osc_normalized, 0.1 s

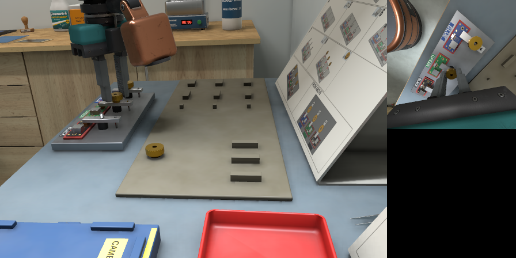R 710 10 50, 1 0 -100, 83 56 1, 24. Camera 769 -625 230, 11 92 -38, 99 -14 -5

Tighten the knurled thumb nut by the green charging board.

[0.000, 0.000, 0.000, -0.003, -0.001, -0.326, 1.00]
